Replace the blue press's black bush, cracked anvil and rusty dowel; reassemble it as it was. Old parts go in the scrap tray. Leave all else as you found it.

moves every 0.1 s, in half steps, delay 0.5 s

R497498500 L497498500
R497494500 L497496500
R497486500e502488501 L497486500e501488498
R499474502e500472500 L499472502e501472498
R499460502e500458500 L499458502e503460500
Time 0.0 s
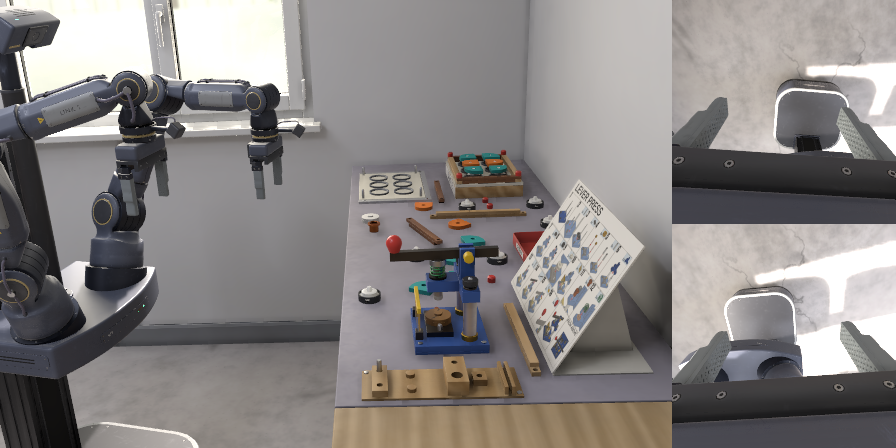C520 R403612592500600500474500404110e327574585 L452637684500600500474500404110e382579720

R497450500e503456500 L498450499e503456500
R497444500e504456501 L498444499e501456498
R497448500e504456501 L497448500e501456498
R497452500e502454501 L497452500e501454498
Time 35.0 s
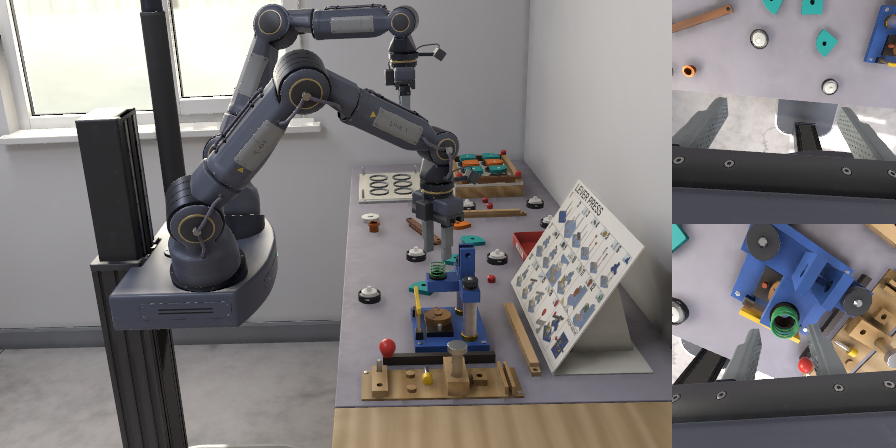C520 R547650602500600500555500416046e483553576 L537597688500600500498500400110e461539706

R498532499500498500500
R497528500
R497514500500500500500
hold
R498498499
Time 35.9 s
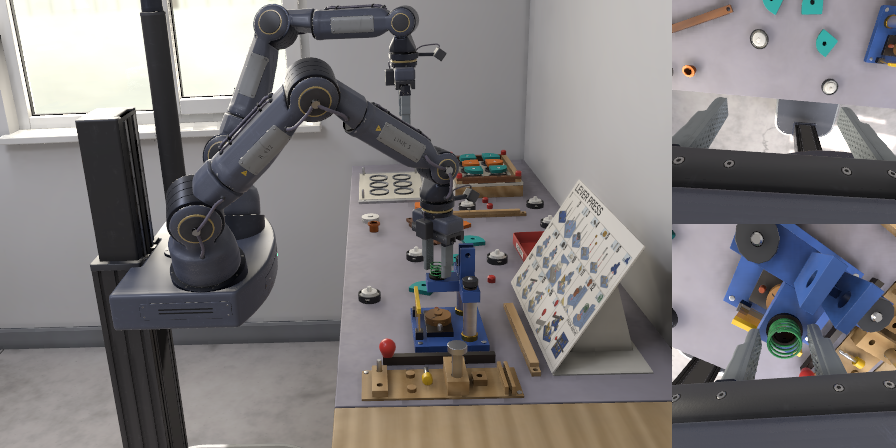C520 R547660601500600500555500417046e487556577 L537597688500600500498500400110e461539706

R497498500500500500497
hold
R498498499500500500497
R498498499
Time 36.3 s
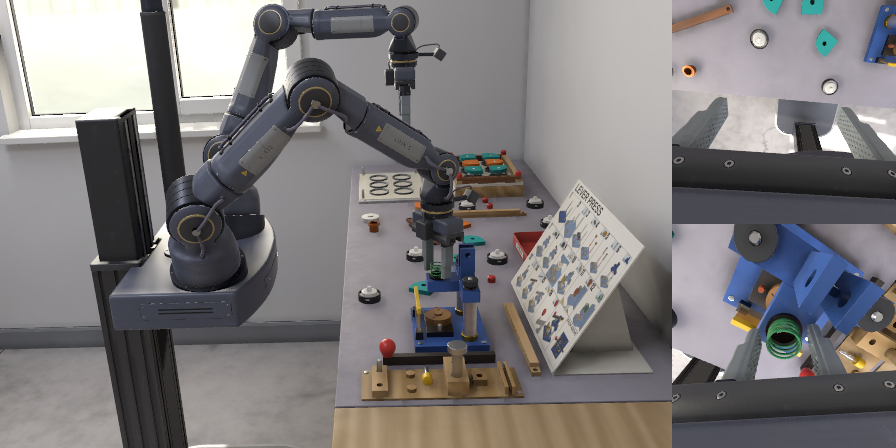C520 R547660601500600500555500417045e487557577 L537597688500600500498500400110e461539706

R498498499500500500497
hold
R497498500500500500497
hold
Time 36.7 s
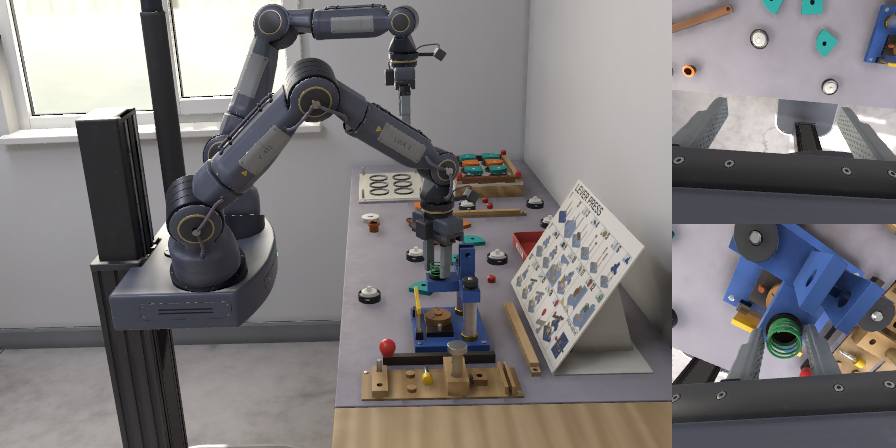C520 R547660601499600500555500417037e487557577 L537597688500600500498500400110e461539706

R497500500500500500497
hold
hold
hold
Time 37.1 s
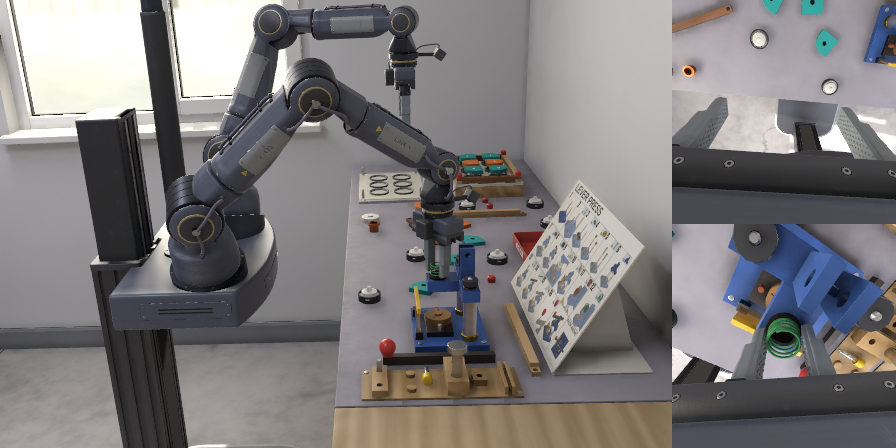C520 R547660601499600500555500417031e487557577 L537597688500600500498500400110e461539706

R498484496
R496470492
R491468478
R483482460501498498500
R475498434
R471510416500496500500
R467530405
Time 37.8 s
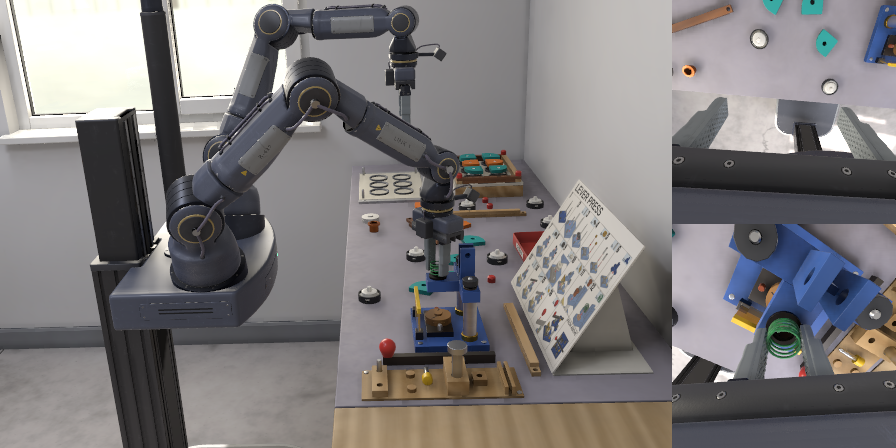C520 R547658601499600500555500417031e487556577 L537597689500600500498500400110e461539706

R465548404500496500500
R465558406500496500500
R466562409500494500500
R466562409
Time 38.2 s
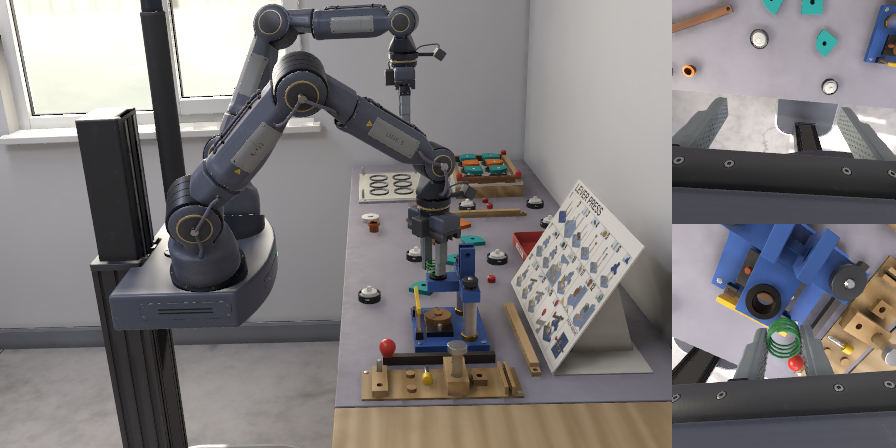C520 R543656591500600500556500417031e482553572 L537597689500600500498500400110e461539706

R466562409498496499500
R467560410498496499500
R470556417500496500500
R476546439
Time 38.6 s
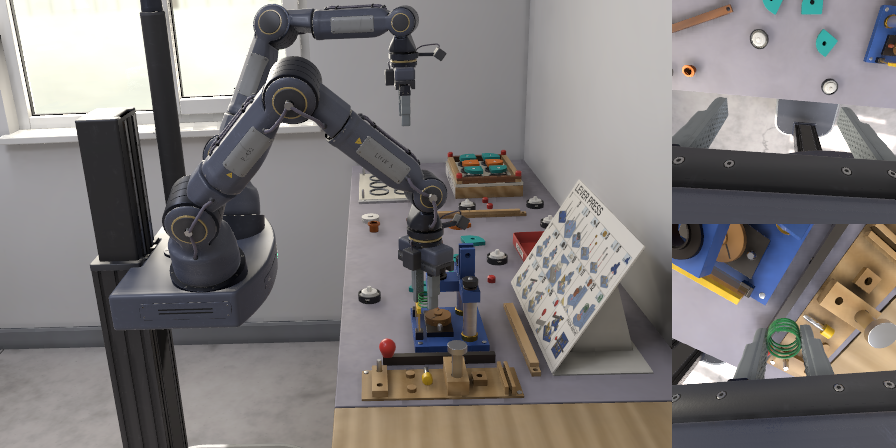C520 R536668569500600500559501419031e480555560 L537597688500600500498500400110e461539706

R483536462500498500500
R493532480
R496530489
R498520496
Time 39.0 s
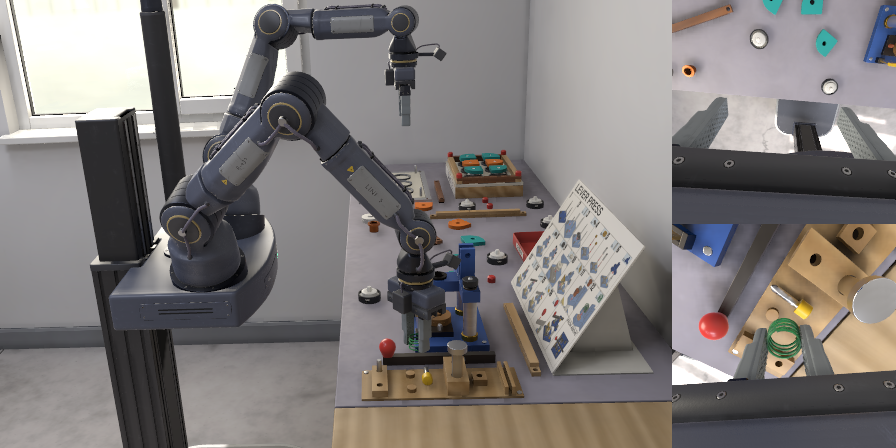C520 R530680551500600500561500421031e481560550 L537597688500600500498500400110e461539706

R497506500
hold
hold
hold
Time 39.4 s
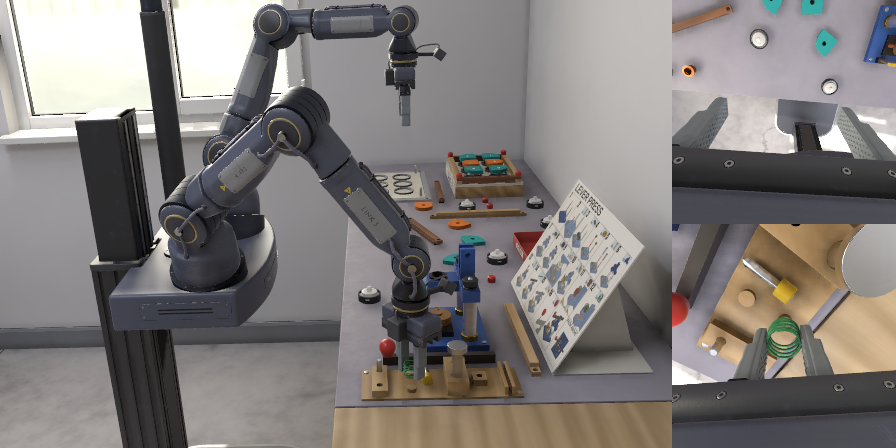C520 R528688545500600500562501422031e482565546 L537597688500600500498500400110e461539706

hold
R499498502
hold
hold
R499510502
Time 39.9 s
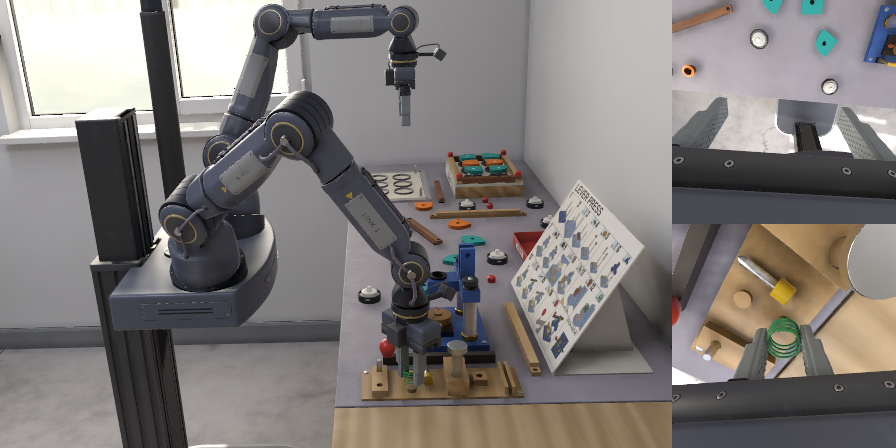C520 R528689545500600500562500422031e483566546 L537597688500600500498500400110e461539706

R498522503
R499526502
R499522502498500499511
R497514500
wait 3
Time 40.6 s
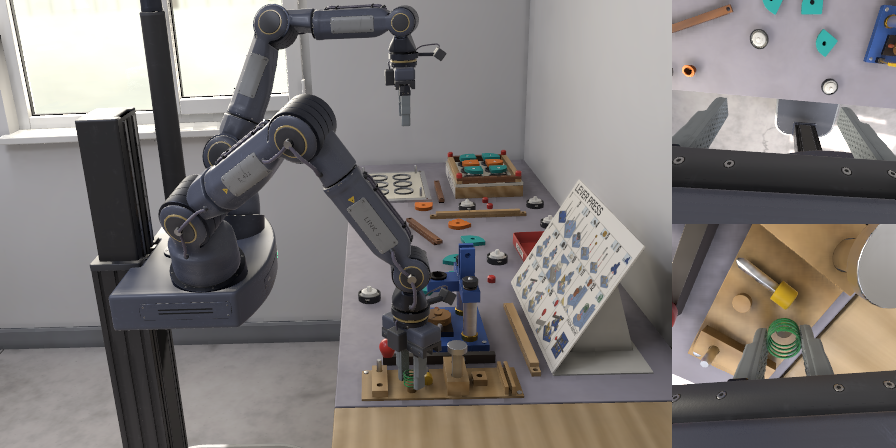C520 R528692546500600500562500422031e484567546 L537597688500600500498500400110e461539706

hold
hold
hold
R499476502
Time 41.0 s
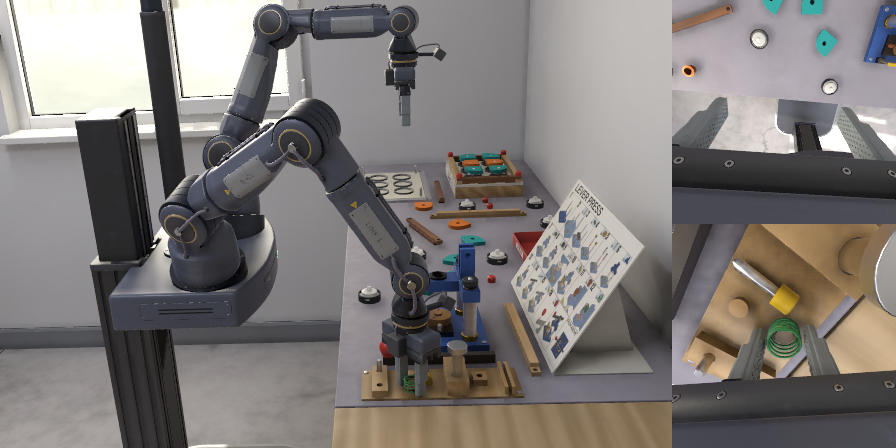C520 R528694546500600500562500422042e486569547 L537597688500600500498500400110e461539706

R499454504500498500500
R502444514500492500500
R502450527500486500497
R506458545500476500500
R509464562500468500500
R513466572500460500500
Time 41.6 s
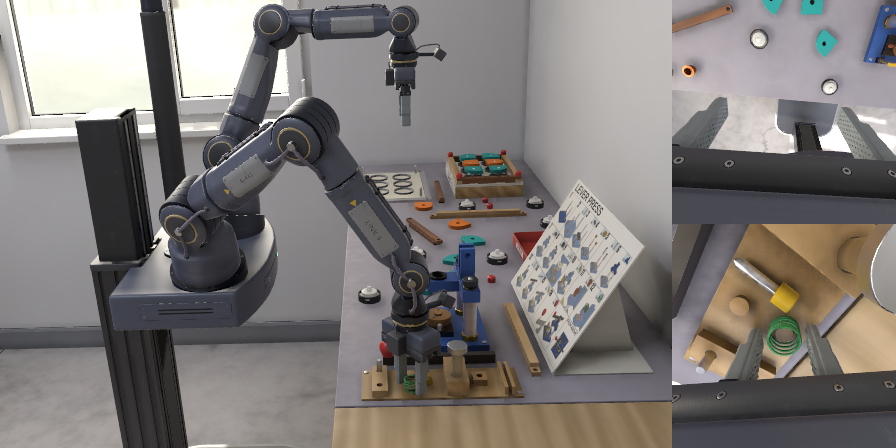C520 R528690546500600500562500422042e484566547 L537597688500600500498500400110e461539706

R512466577500460500497
R512464577500458500500
R511466576502460501497
R512464577502458501500
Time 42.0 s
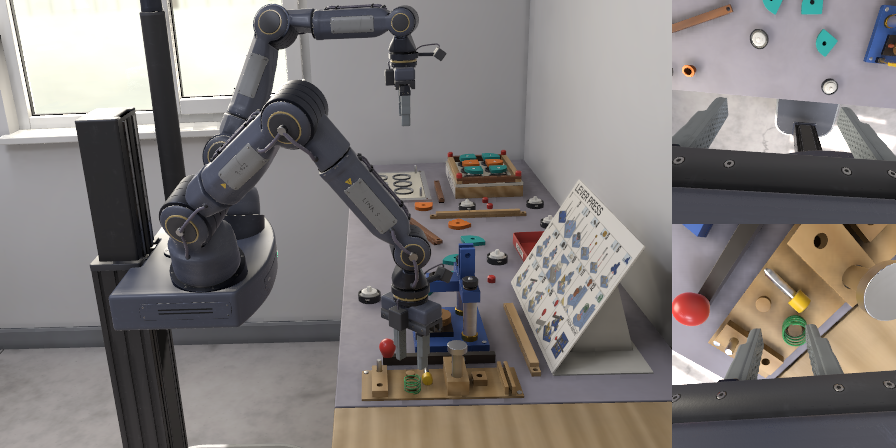C520 R529682552500600500572500430040e481562549 L537597688500600500498500400110e461539706

R512466577500458500497
R511466576500460500500
R511468571500462500497
R510476560501468498500
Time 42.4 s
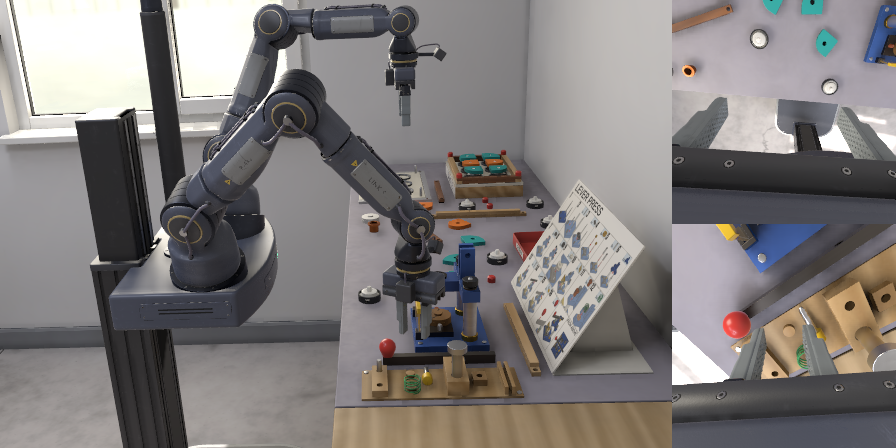C520 R532675568500600500588500453033e481558555 L537597688500600500498500400110e461539706

R507488548501474498497
R501508528500484500500
R501522516500492500500
R500518503
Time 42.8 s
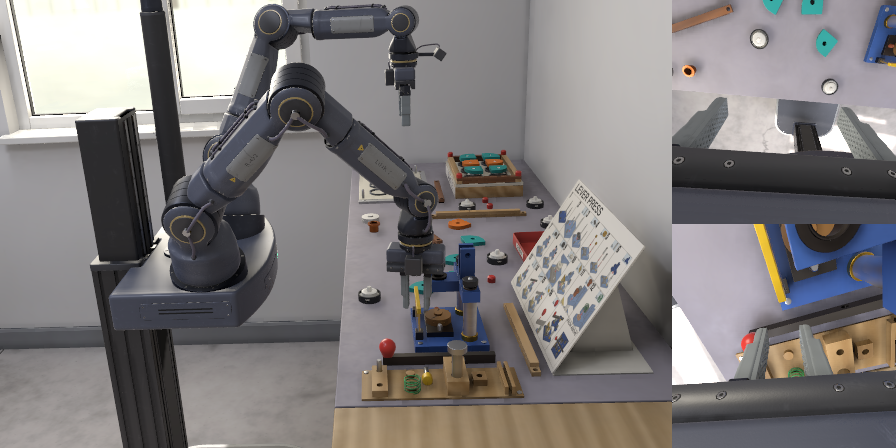C520 R534669583500600500598500480027e482556560 L537597688500600500498500400110e461539706

hold
R498500499
R497500500500500500497
R497502500
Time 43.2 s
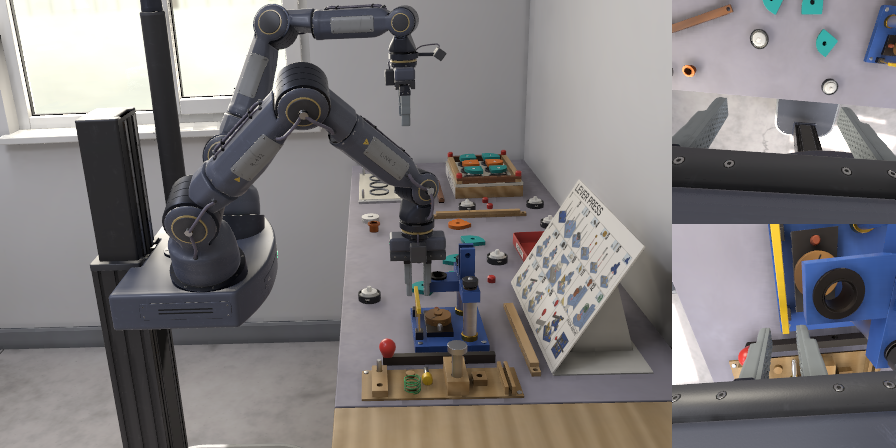C520 R536668592500600500600500497024e484557563 L537597688500600500498500400110e461539706

R500512500
R500526500
R498536499
R498536499
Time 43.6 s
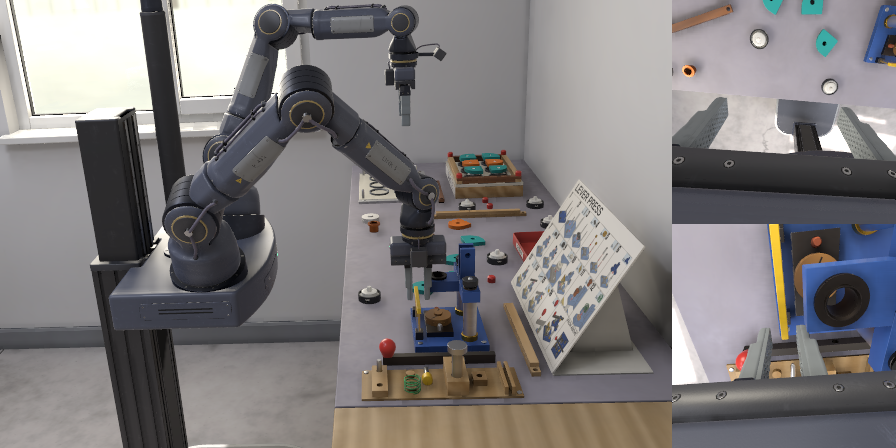C520 R536670592500600500600500497024e485558563 L537597688500600500498500400110e461539706

R498532499
R497526500
R497514500
hold
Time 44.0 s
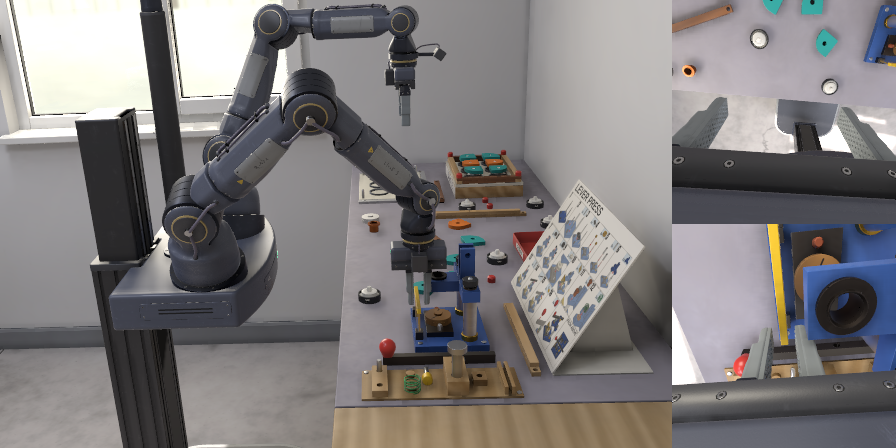C520 R536675592500600500600500497021e488561564 L537597688500600500498500400110e461539706

R498500499
R498498499500500500479
hold
hold
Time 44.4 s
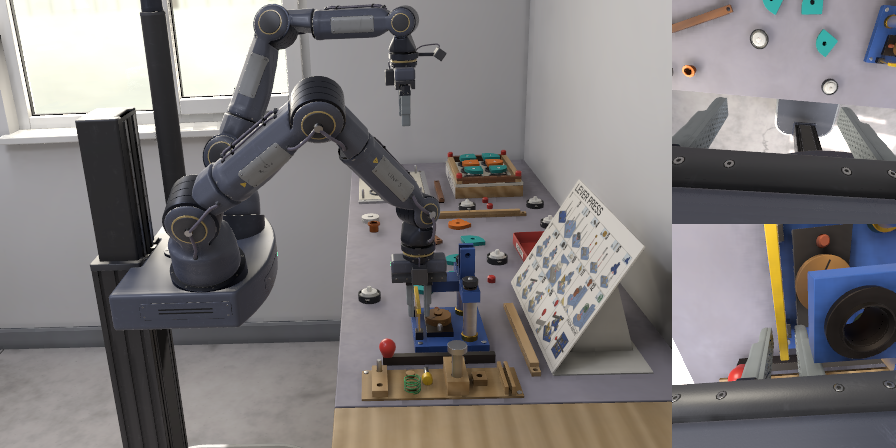C520 R536680592500600500600500497021e490563565 L537597688500600500498500400110e461539706

hold
hold
hold
hold
hold
